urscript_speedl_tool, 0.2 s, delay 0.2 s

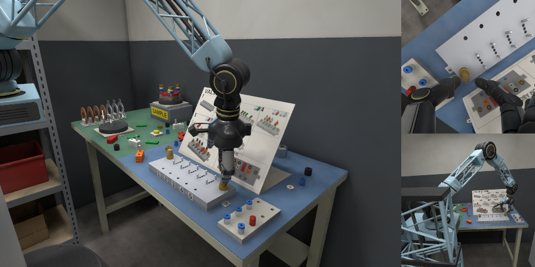R 68 352 639, -1 99 15, -6 -15 99, 26, tips 0 -26 176, 30 125 157, 0 24 178, -30 125 157. Base. Camera 443, 0 35 94, 100 0 0

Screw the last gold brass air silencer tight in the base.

speedl(in_tool([-0.003, -0.008, 0.044, 0.00, 0.31, -1.88]), a=5)
rq_move(211)
set_thumb([0.000, 0.000, 0.000])
set_index([0.000, 0.000, 0.000])
set_middle([0.000, 0.000, 0.000])
set_ring([0.000, 0.000, 0.000])
set_base([0.000, 0.000, 0.00])
